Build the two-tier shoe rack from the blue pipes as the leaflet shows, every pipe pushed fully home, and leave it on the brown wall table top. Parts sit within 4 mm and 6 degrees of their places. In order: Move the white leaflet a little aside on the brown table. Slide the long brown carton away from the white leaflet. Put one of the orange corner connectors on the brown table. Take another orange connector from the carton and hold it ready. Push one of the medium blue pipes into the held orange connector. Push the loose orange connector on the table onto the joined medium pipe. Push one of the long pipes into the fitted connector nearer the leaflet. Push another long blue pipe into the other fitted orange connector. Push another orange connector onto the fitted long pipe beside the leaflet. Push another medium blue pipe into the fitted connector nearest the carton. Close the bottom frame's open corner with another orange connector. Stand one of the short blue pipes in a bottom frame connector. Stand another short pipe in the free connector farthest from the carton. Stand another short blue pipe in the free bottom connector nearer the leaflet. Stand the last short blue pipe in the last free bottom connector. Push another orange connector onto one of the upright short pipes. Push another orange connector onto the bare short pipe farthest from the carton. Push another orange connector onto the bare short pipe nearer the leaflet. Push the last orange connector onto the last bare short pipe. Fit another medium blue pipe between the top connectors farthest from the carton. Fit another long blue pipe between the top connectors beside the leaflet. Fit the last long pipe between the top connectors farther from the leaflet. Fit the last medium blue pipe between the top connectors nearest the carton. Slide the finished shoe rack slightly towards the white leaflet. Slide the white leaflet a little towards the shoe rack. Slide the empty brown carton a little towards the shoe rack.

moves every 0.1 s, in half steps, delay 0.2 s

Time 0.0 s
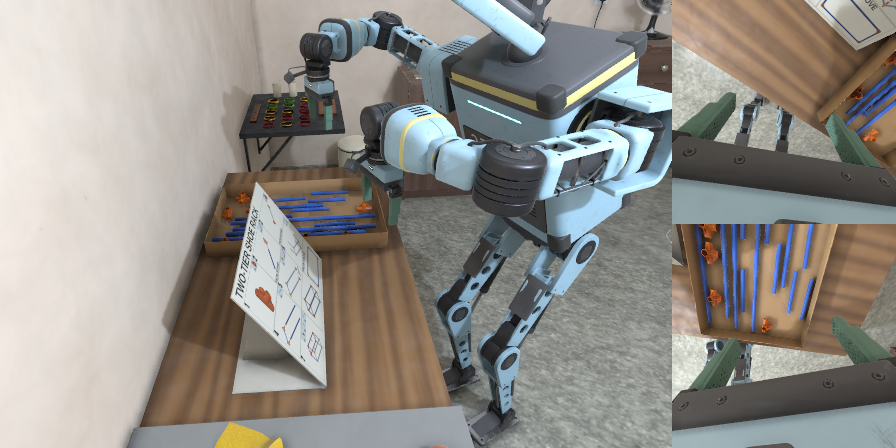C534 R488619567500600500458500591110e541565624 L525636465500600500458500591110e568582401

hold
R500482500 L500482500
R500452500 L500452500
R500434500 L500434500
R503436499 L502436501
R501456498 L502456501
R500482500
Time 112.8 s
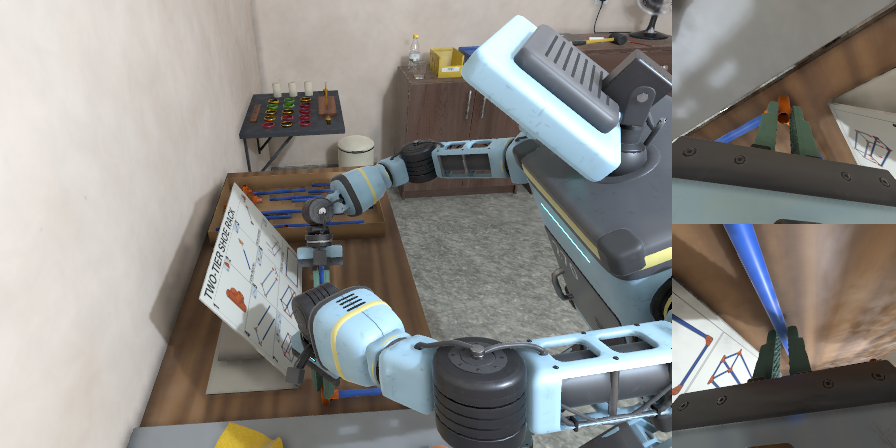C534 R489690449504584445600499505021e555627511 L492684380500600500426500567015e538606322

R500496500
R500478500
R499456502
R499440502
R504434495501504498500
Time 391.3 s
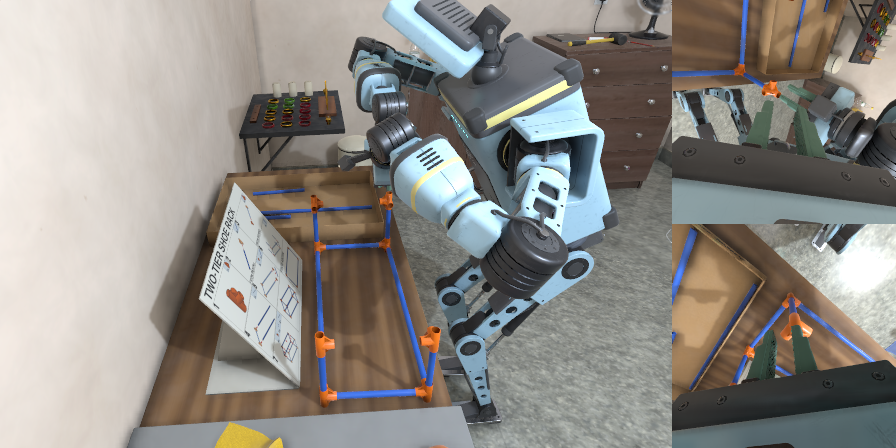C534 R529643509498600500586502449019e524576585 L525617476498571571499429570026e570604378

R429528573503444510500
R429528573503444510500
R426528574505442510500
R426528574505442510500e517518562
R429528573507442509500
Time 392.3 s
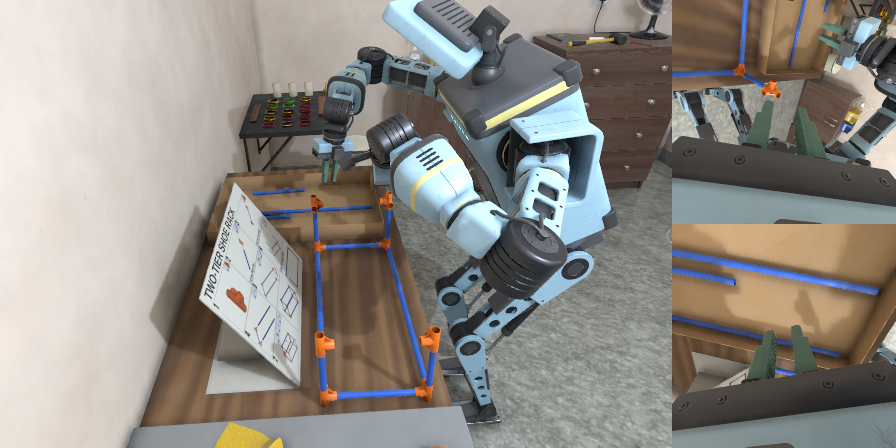C534 R489659549483598498584516553019e531591620 L525618476498571571499429571026e569604378

R429528573511444511500e514510525
R427528572513444511500
R429530573515444512500
R429526573515444512500
R428528575515444510500
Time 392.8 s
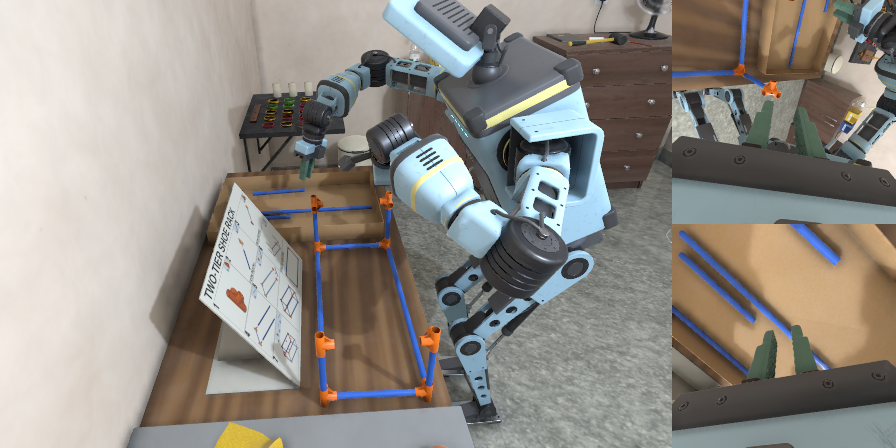C534 R469667570474597497543514589019e535595627 L525618476498571571499429571026e570604378

R429526573517446511500
R433528568517450511500
R441532559515454510500
R462540537510470506500
R484542513503488503500
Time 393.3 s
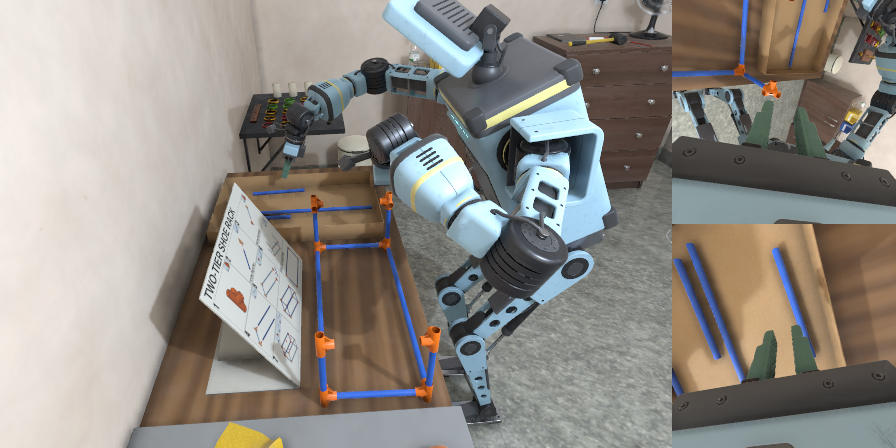C534 R451675589467594497495502600019e535603627 L525618476498571571499429571026e570604378

R497526501
R500508500
R501502498502500501500
hold
hold
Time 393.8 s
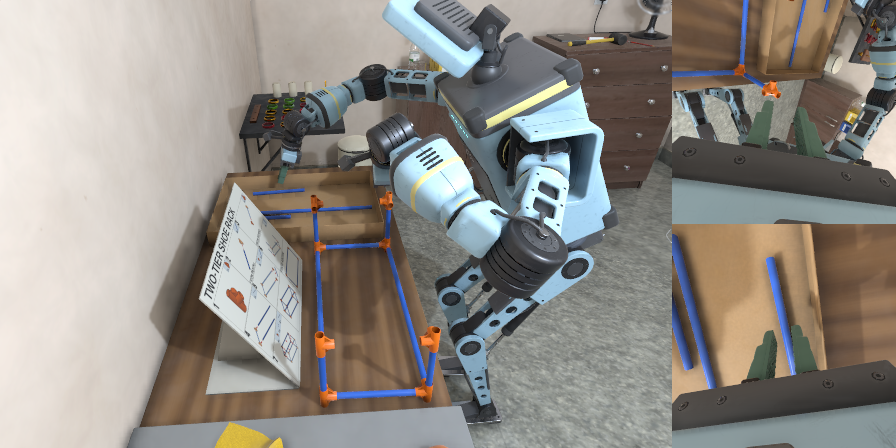C534 R449681591466594497489500599019e534606626 L525618476498571571499429571026e570604378

R502522501
R504544500498500499500
R504548500
R501536498
R500530500
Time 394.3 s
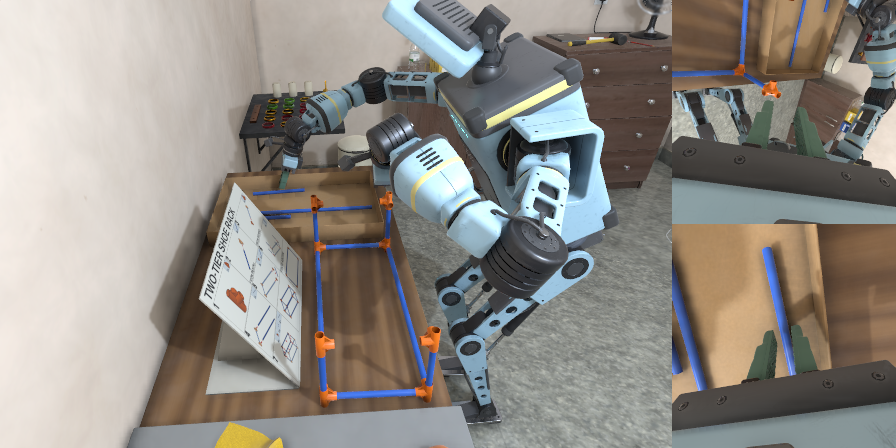C534 R449688591466594496489500599019e534610625 L525618476498571571499429571026e570604378

R500528500
R499516502
R502514501501500498481
hold
hold
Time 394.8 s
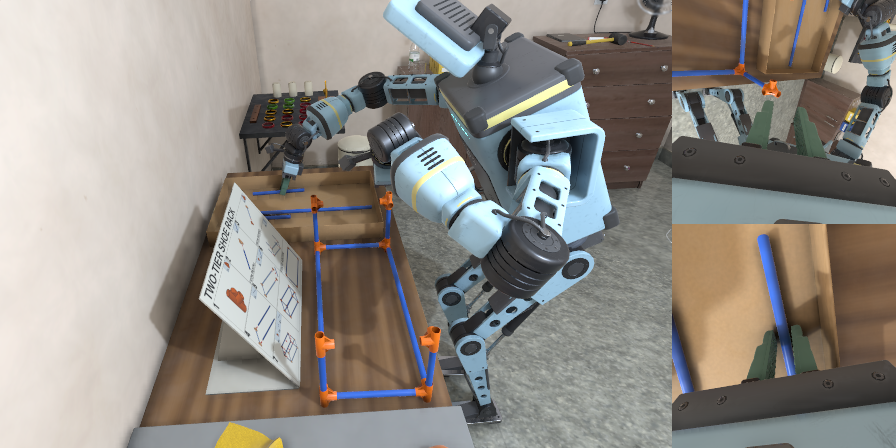C534 R449692591466594496489500599019e533612624 L525617476498571571499429571026e570604378

hold
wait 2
R503490499e499486502
R503466499
R498444499
R500440500
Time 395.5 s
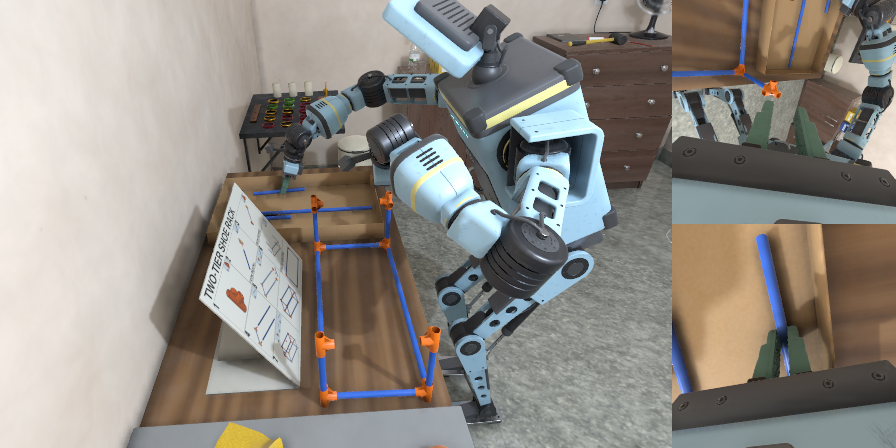C534 R449689591466594496489500599011e533609624 L524618476498571571498429571026e570604378

R500434500
R500426500
R500412500
R501398498
R501392498
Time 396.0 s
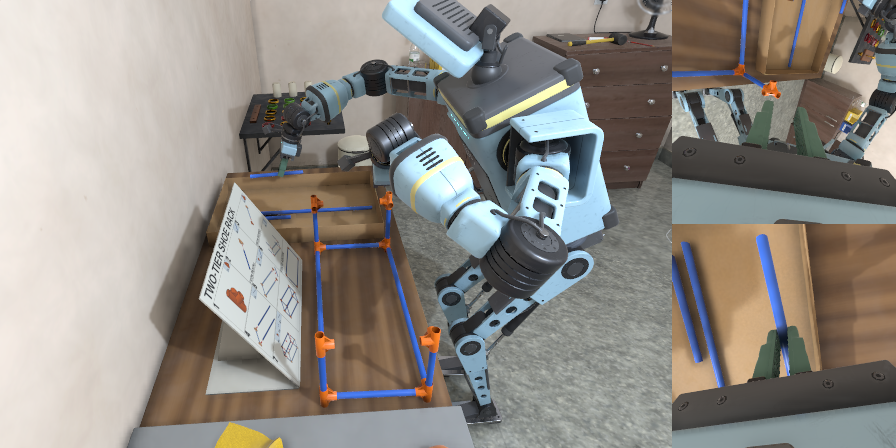C534 R449669591466594496489500599011e535600628 L525618476498571571499429571026e569604378

R500394500e506448500
R498394499
R498394499
R500394500
R500396500
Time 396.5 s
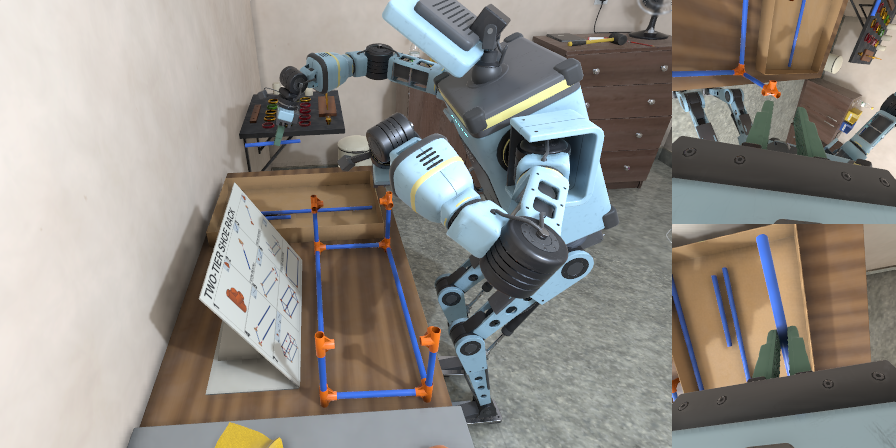C534 R449639591466594496489500599011e537587628 L525618476498571571499429571026e570604378

R500412500
R500436500
R500466500
hold
hold
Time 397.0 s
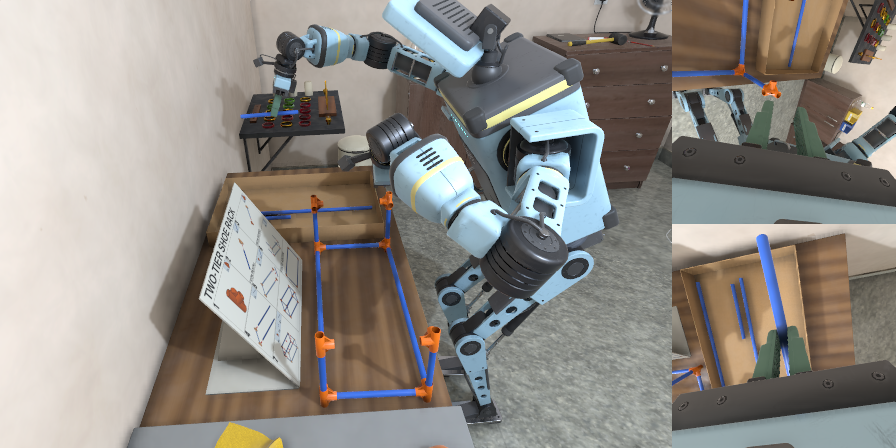C534 R450618591467594497489500599011e537579625 L525618476498571571499429571026e570604378

hold
hold
hold
R500502500
hold
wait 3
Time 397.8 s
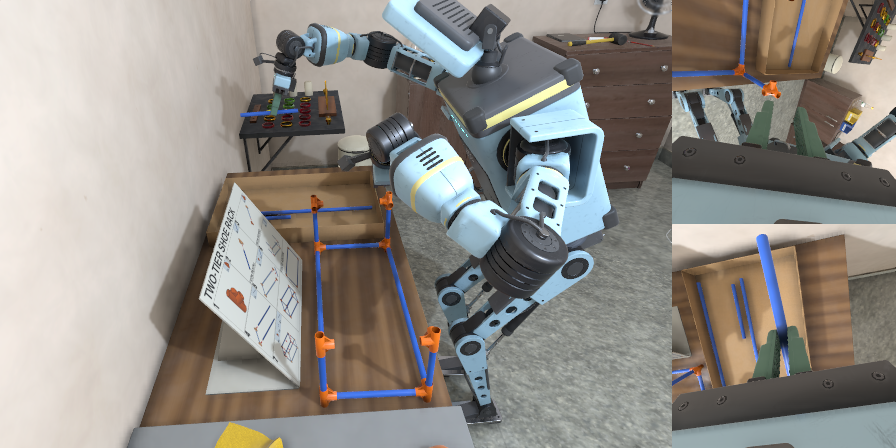C534 R450619591467594497489500599011e537579625 L525618476498571571499429571026e570604378

B500502500
B500505500
B500509500
B500512500
B499514500
B499517500
B499519500
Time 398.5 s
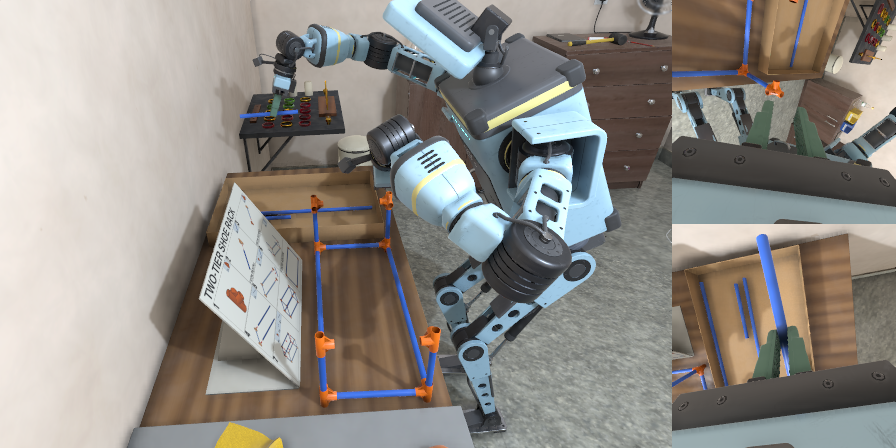C534 R450619587467594497489500599011e538579620 L525618471498571571499429571026e570604373

B500522500
B500524500
B499526500
B499528500
B499530500
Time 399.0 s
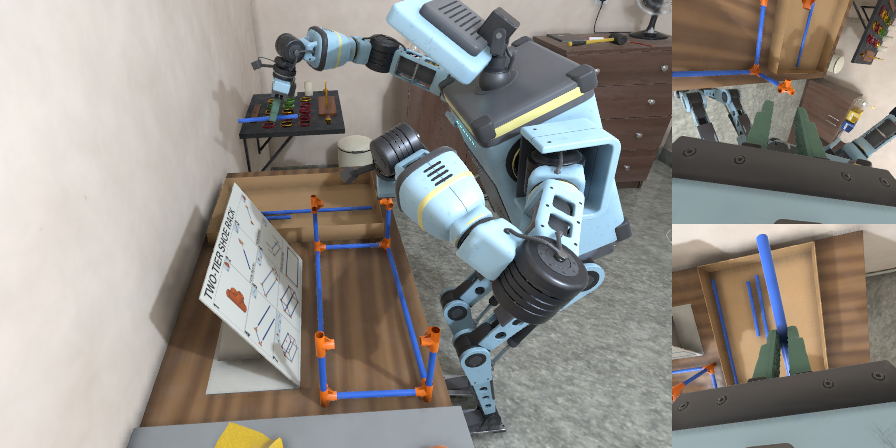C534 R450619575467594497489500599011e538579607 L525618460498571571499429571026e570604361

B499532500
B499534500
B499535500
B498536500
B498537500
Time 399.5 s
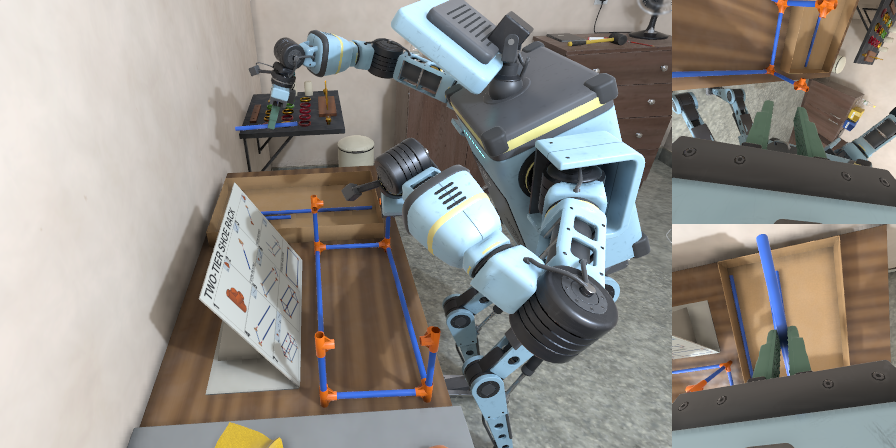C534 R451619559467594497489500599011e539579593 L526618444498571571499429571026e571604347

B499538499
B499538499
B499539500
R500500500 B499539501
B499539500
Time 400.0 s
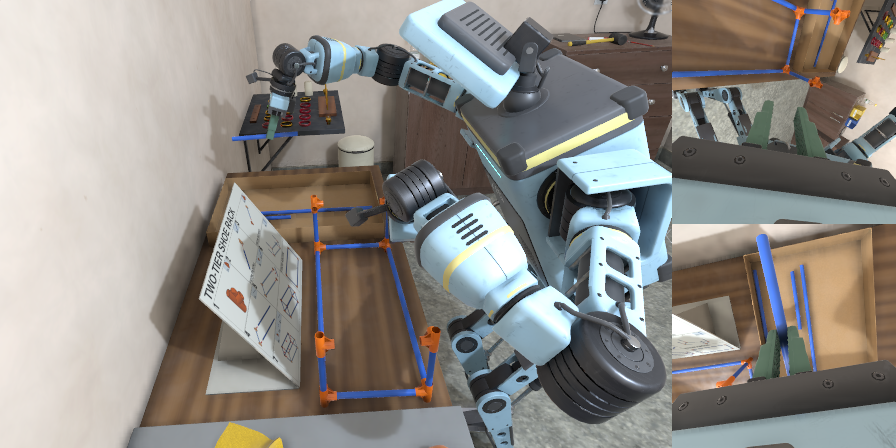C534 R453619537467594497490500599011e541579568 L528618421498571571499429571026e573604322

B498539500
B498538500
B499537500
B499536500
B499536500
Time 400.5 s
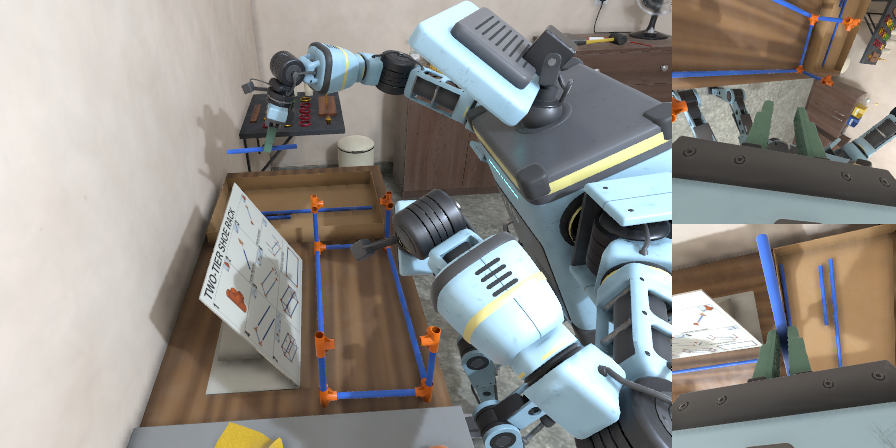C534 R454619515467594497489500599011e542579547 L529618400498571571499429571026e574604300

B499534500
B499533499
B499531500
B499529500
B499527500
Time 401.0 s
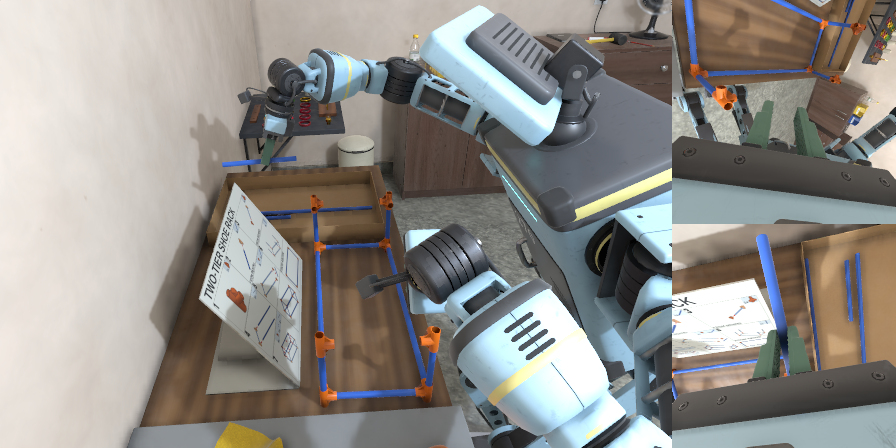C534 R455619496467594497490500599011e543579528 L530618381498571571499429571026e575604282

B499525500
B499523500
B499520500
B500518500
B500515500
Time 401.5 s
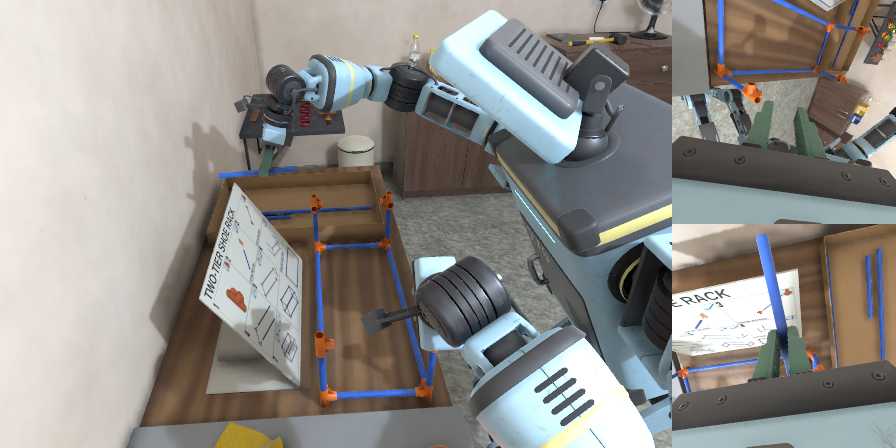C534 R456619483467594497490500599011e543579517 L531618368498571571499429571026e575604271

B499512500
B499510500
B500507500
B500504500
hold
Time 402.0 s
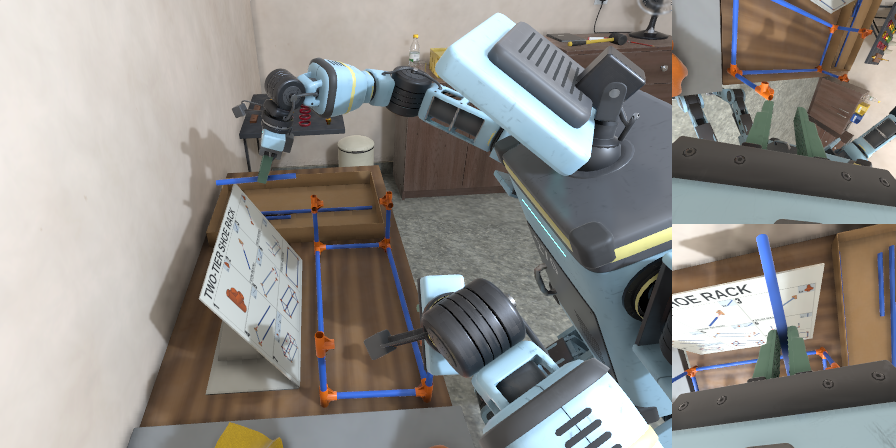C534 R456619475466594497490500599011e544579509 L531618360498571571499429571026e576604262

hold
hold
hold
hold
R519506479500498500500 L476510512488490491497
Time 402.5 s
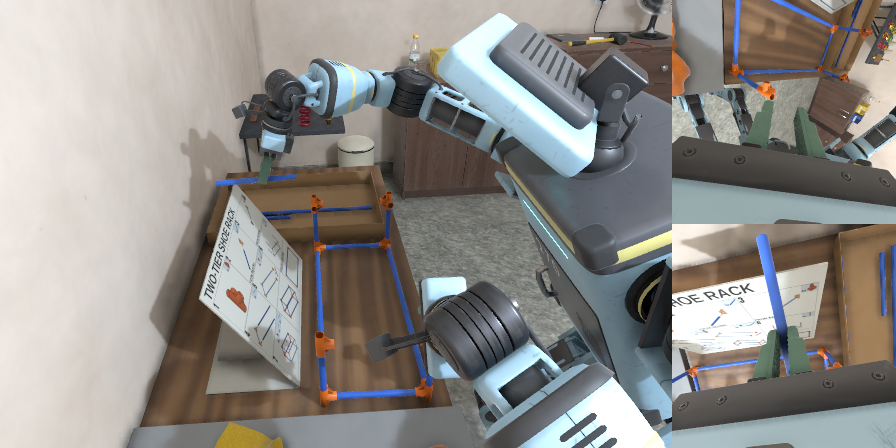C534 R456619474467594497490500599011e544579508 L531618359498571571499429571026e576604262

R541514456500496500500 L451522526475480482500
R555520442500494500500 L434530537464470476500
R563524432498494499500 L425534539459462473500
R567522427498494499500 L419536542456458476500e402462593
R569522426501492498500 L418536541454456480500e410456605
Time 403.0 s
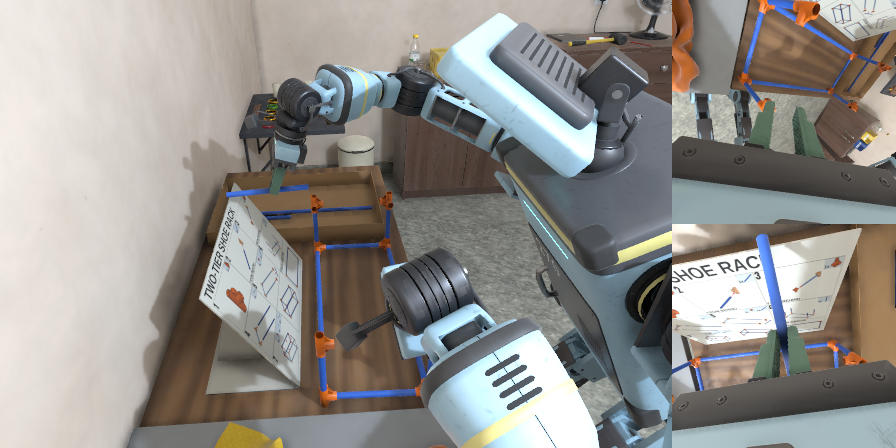C534 R467623462466594496486500599011e547580512 L518624366499586551472451582023e556600275

R569522426501492498500 L418532539455456485500e423456610
R568524425498492499500 L420532540456454487500
R567524427498492499500 L425534538458456492500
R567522427498494499500e490490481 L436536531465462497500
R568524425501494498500 L460540519478476500500
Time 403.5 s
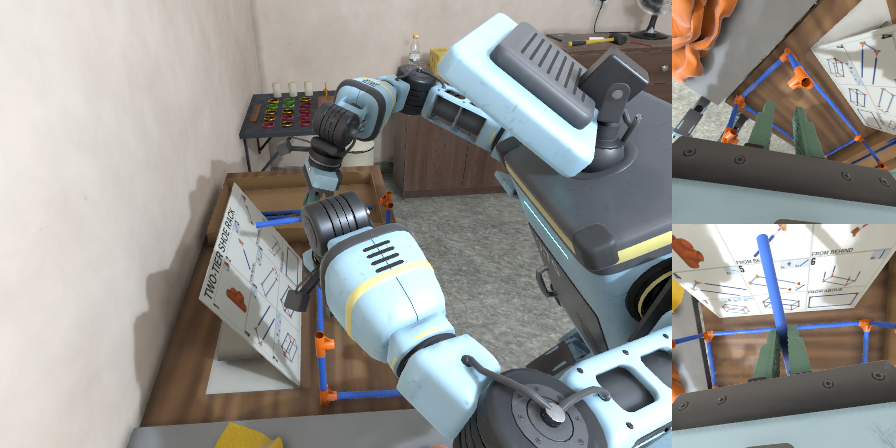C534 R486629442467594493479500598011e546579511 L496633377500599511434492574023e536590306

R570524424501492498500 L483542506491490501500
R568522423500492500500 L494528498
R568522425498492499500 L500510500500500500500
R567524427498492499500e476492450
R569524428500494500500e476488441 L500500500
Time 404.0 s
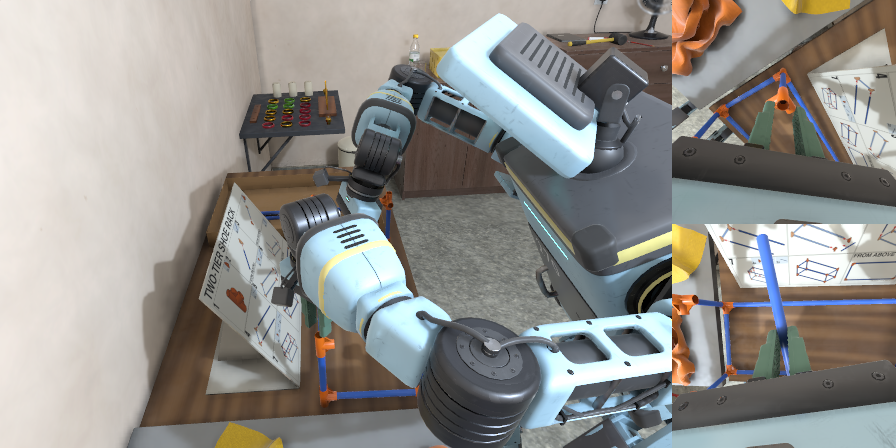C534 R505636421467594491473500596011e541577501 L491641380500600500426500567023e533591315

R569522426500494500500e474492434
R567524427500492500500e475496430
R559528437e478500434
R547534450498496499500e482510442
R527542470498496499500e487516463
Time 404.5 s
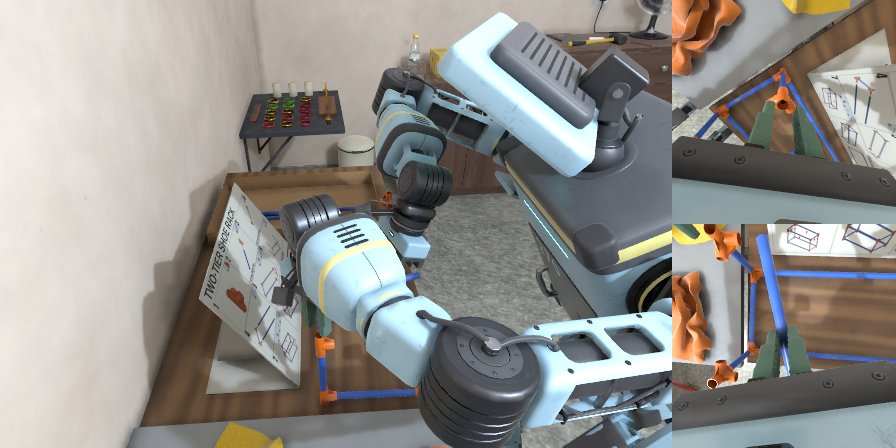C534 R523642402467594489467499594011e534575483 L491641380500600500426500567023e533591315

R511544489e490522481
R503528499
hold
hold
R500500500
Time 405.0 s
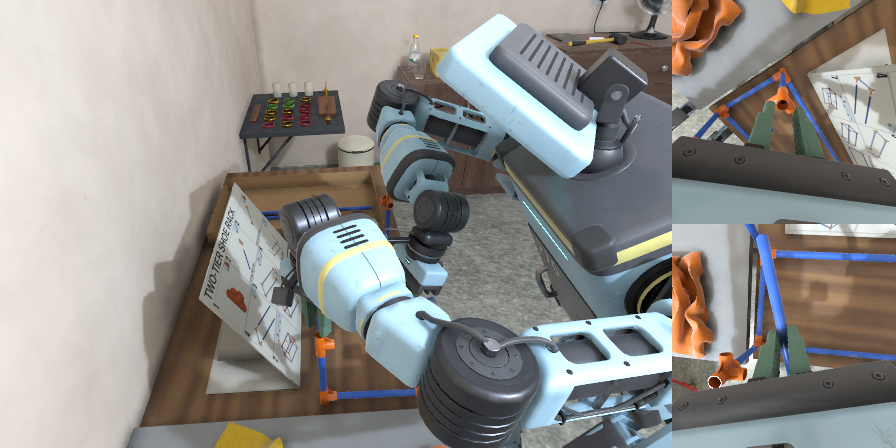C534 R527651398468594488465500594011e531579478 L491641380500600500426500567023e533591315

L500504500
L500516496500498500500
R499500497 L498528493
R495500479 L498530495500498500500
R492500460 L499526497
R489504457501500503500 L501516498
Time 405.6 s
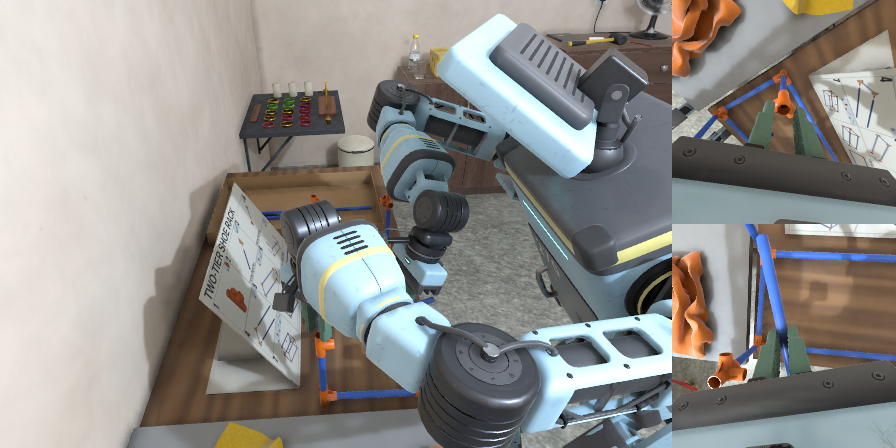C534 R527651397468594488465500594011e531579476 L491645379500600500425500566023e533594314

R490508464
R495506481
R500502496
hold
L500498500500500500477
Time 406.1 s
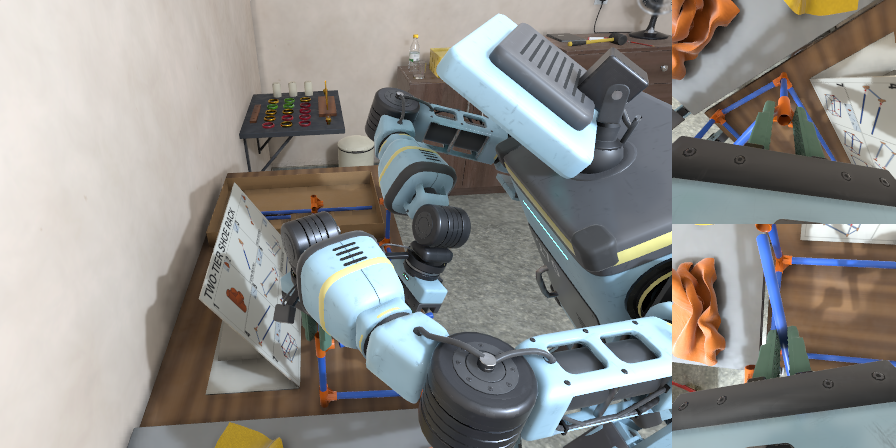C534 R525652388467594488465499594011e530580469 L491648379500600500425500566023e533595314

hold
hold
hold
hold
hold
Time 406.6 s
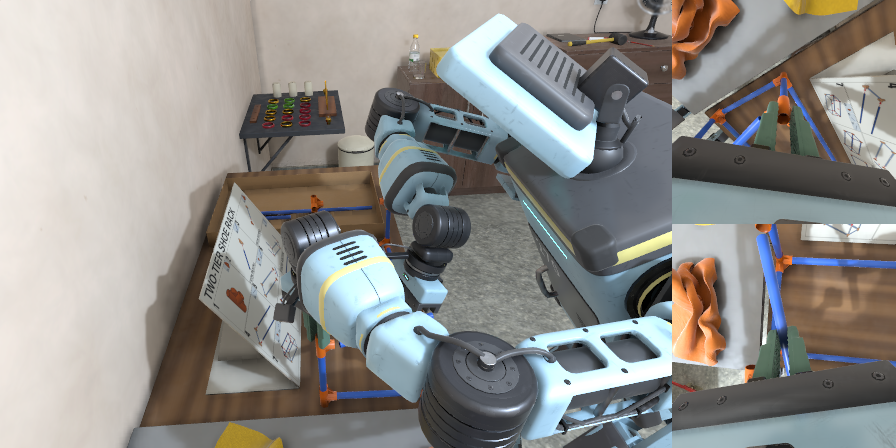C534 R525652388467594488465500594011e530580469 L491648379500600500425500566015e533595314

hold
R493500497 L500500500500502500500
R488498493
R489498496 L500502500500502500500
R492500499499500502500
R494500500 L500500500
R494500500
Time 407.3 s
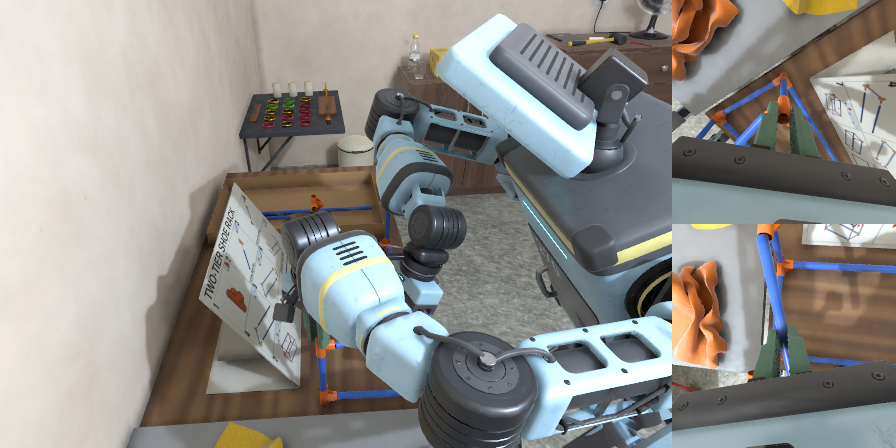C534 R522652388467594488465500594011e530581468 L491648379500600500426500567015e533595314

R495498502
R496498505
R497498507
hold
R498500499500506500500 L500502500500496500500
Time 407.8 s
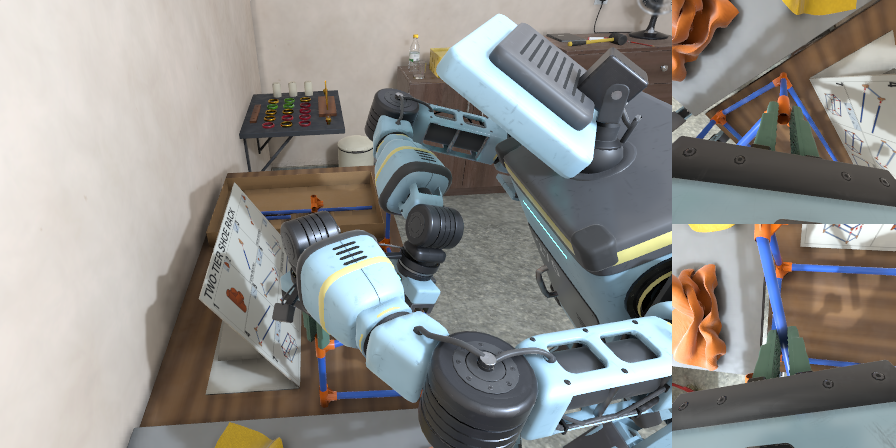C534 R522652388467594488465500594011e530581469 L491648379500600500426500567015e533595314

R500500494500512500500 L500502500500490500500
R500500489499514502500 L501500498500488500500
R500500489499514502500 L501500498500488500500
R500498489500514500500 L500500500500488500500
R502498490500512500500 L500500500498490499500
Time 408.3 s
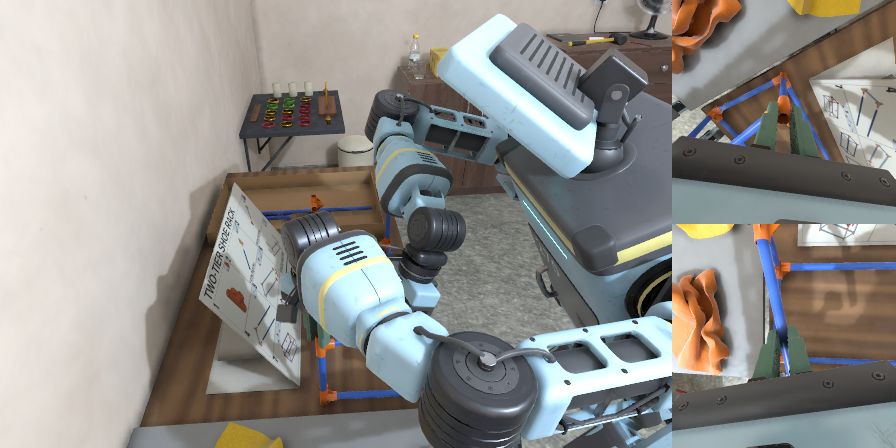C534 R522652387466593491473500596011e529581466 L491648379500600501420500561015e533595314

L500500500500494500500
R501500498
hold
hold
hold
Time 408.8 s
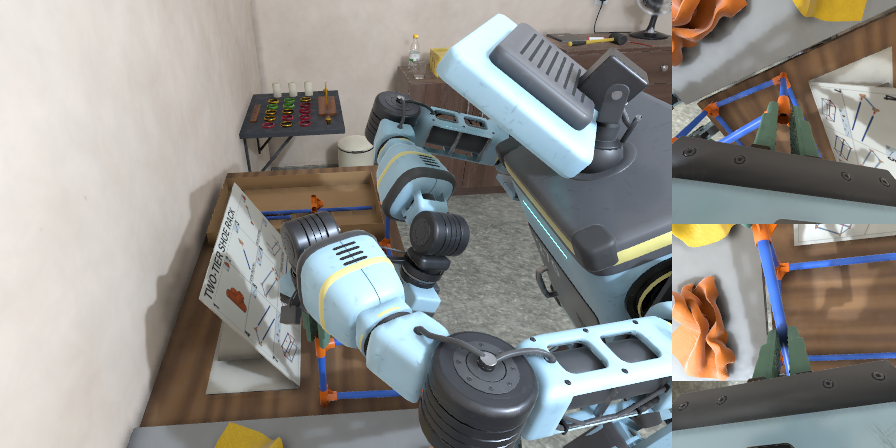C534 R522652385465593493479500598011e529581464 L491648379500600500418500557015e533595314

hold
R501498498
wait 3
R498498499
R496498499
R494500498
R494500498 L500502500
hold
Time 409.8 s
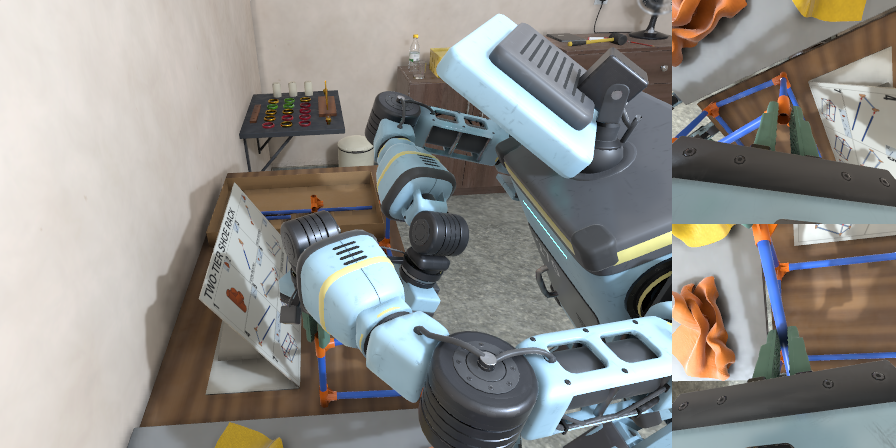C534 R521651385466594493479500598011e529581464 L491648379500600500418500557015e533595314

R498498499
hold
hold
R496500499
R494500498
R494498498
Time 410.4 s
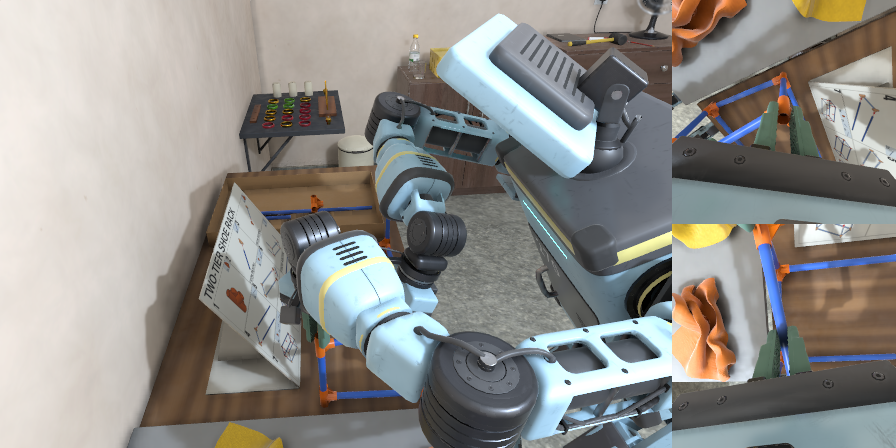C534 R521651385466594493479500598011e529581464 L491648379500600500418500557015e533595314

R494498500
R494498500
R494500498
hold
R498500499
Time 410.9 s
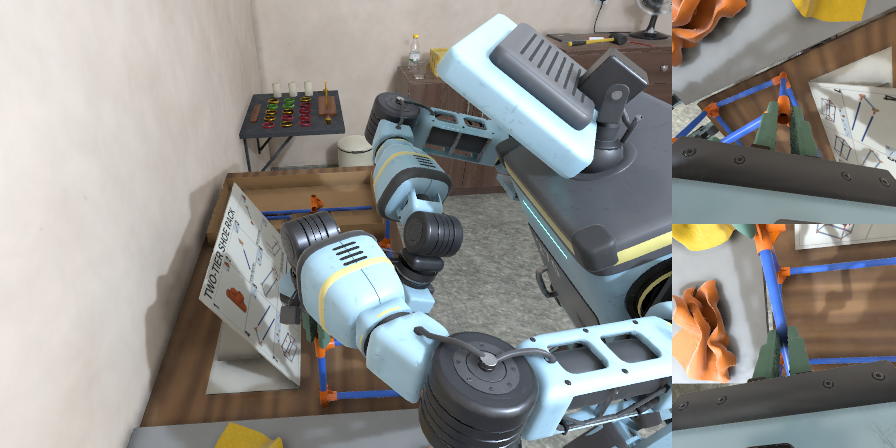C534 R519651385466594493479500598011e529581464 L491648379500600500418500557015e533595314

R498498499
hold
hold
L502500501500500500510
L502500501500500500508
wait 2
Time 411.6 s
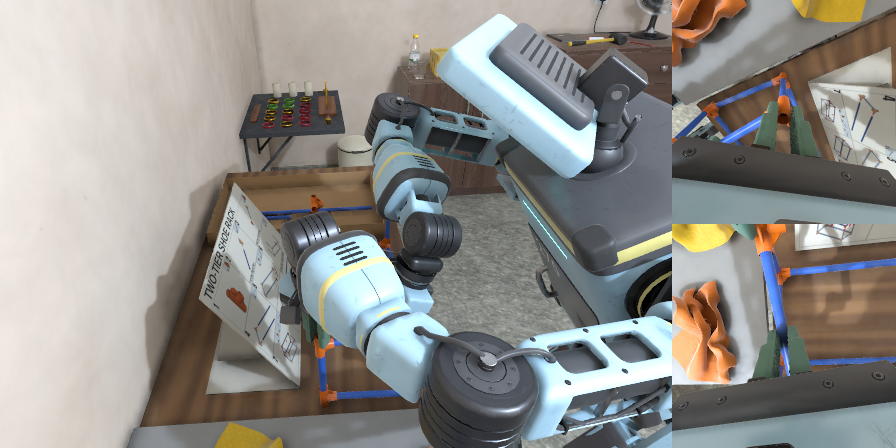C534 R519651385465594493479500598011e529581464 L491648379500600500417500557022e533595314

L500488500501502498500
L504468501500506496500
L512462502503520486500
L524472505510538474500
L532484506515550467500
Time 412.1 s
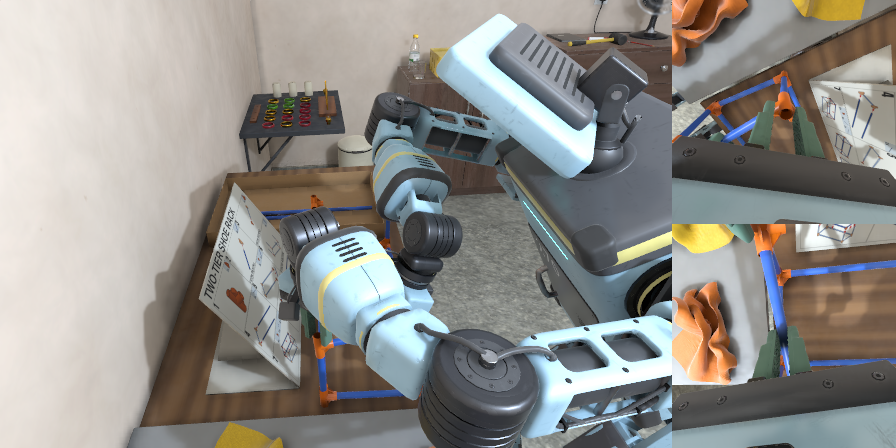C534 R519651385465593492479500598011e529581464 L491643379503600501420502560023e533593315

L534492507517554466500
L535494509522554466500
L535496509526554467500e495508519
L528508506525544473500e498504512
L520524503518530481500
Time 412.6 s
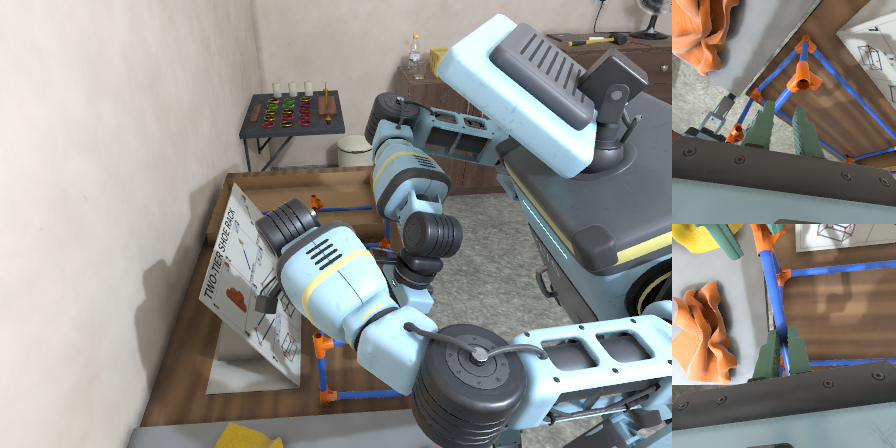C534 R519651385465593493479500598011e529581464 L500640381535593508459508591023e531597319

L513528501511516489500
L504512501504506495500
L500502500
L500500500500500500500
hold
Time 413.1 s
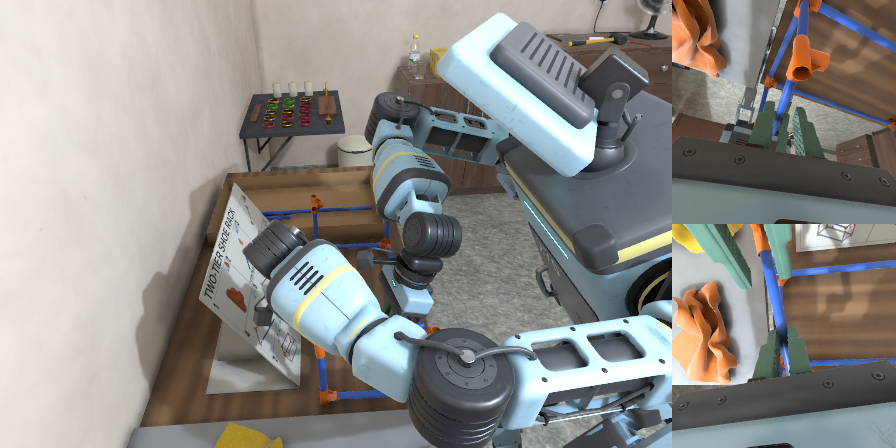C534 R519651385465593492479500598011e529581463 L504643382549587511479500598023e531600320

L500502500
L500516500499500502500
L500534500
L498538499499500502500
L498532499
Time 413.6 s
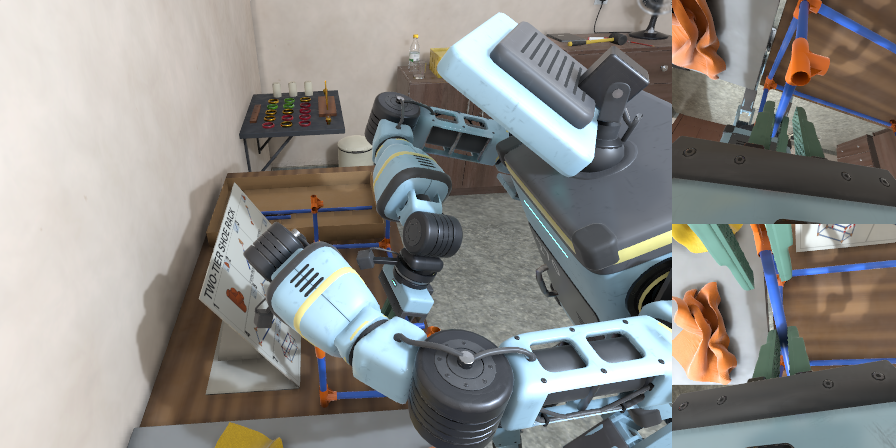C534 R519651385465593492479500598011e529581463 L504647382548587510479500598023e531602320

L500520500
hold
hold
L500500500500500500477
hold
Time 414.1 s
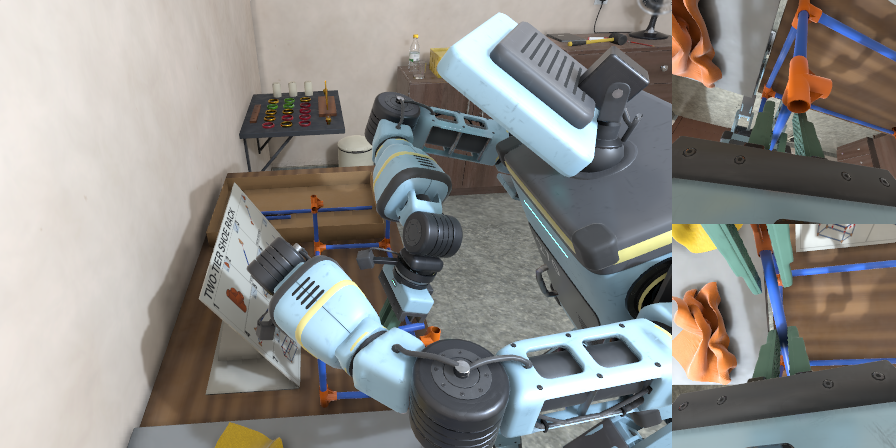C534 R519651385465593492479500598011e529581463 L504652381547587510479500598023e531604320

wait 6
L501500498
hold
hold
R500500500
R501498498500502500511
hold
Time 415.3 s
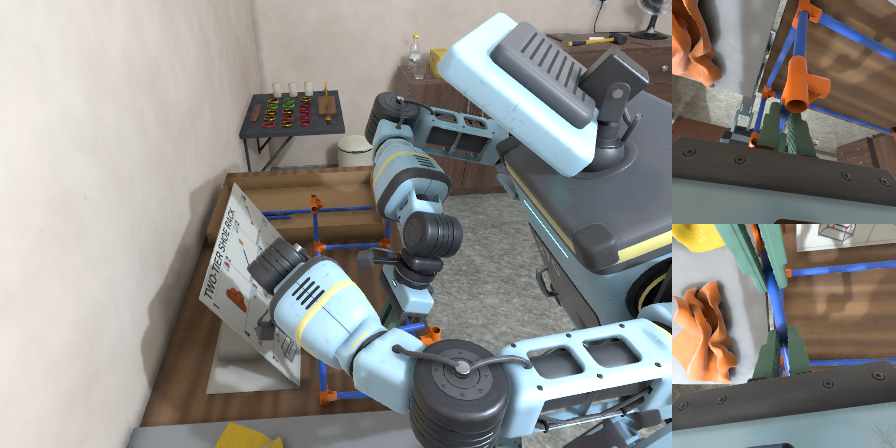C534 R519651384465593492478500598011e529581463 L504652381547587510479500598011e531604320

hold
hold
R500496500
R500476500
R500454500
R500436500
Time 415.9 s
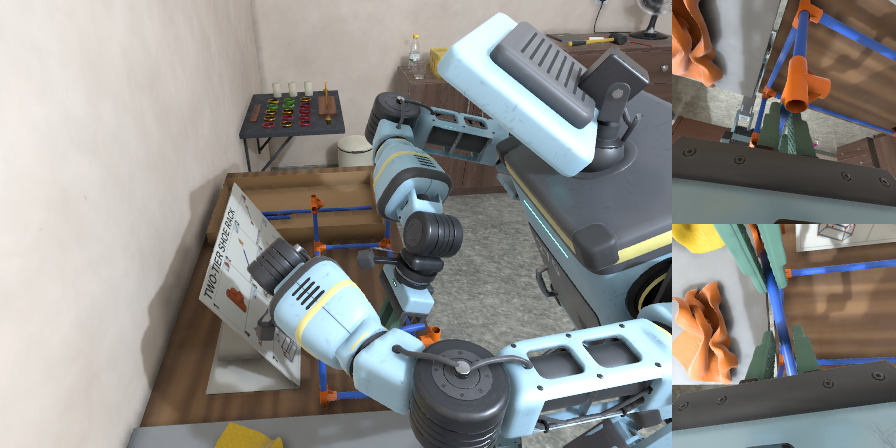C534 R519650384465593493479500598022e530580463 L504652381548587510479500598011e531604320

R502428501500502500500
R504428500495516496500e515460506
R506436502490534494500
R509454504484550492500
R511474504480562490500
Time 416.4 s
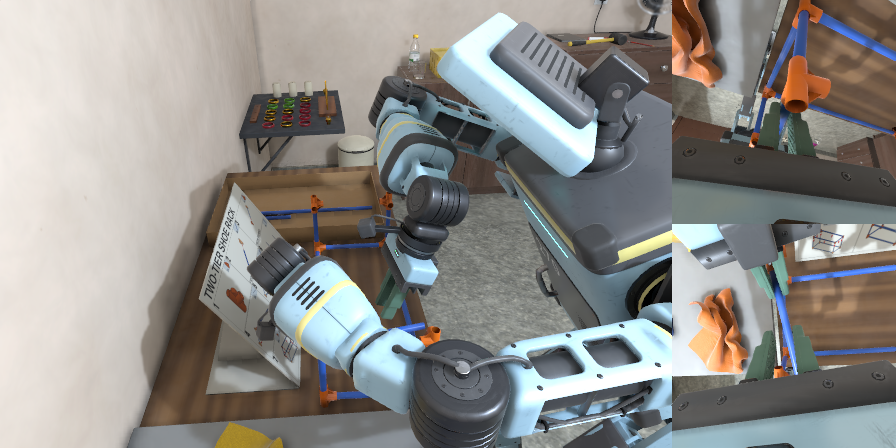C534 R520632384466594493488503599022e533570465 L504652381548587510479500598011e531605320

R511484504478566489500
R514490503479566488500
R514492503481566488500e506488502
R514494503483568489500
R513496505483568489500
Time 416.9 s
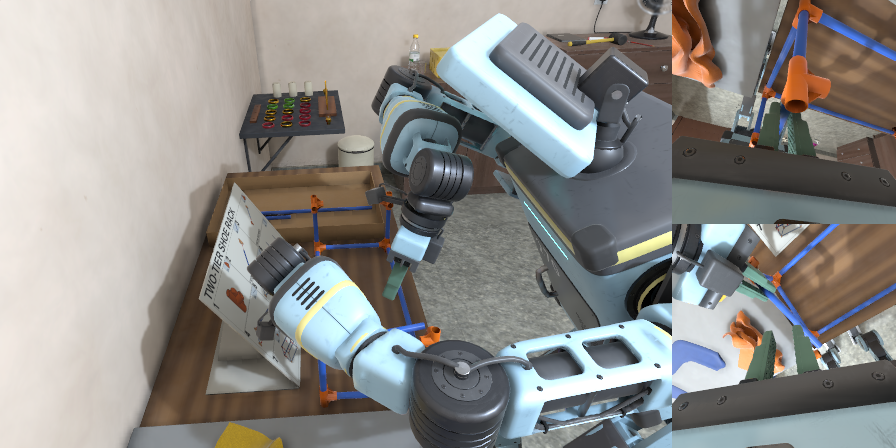C534 R523626386471596494546519587022e534568466 L504652381548587510479500598011e531605320

R513496505483568489500
R513496505483568489500
R514498503485570490500
R514500503487570490500e507484498
R514500503487568490500e508482501
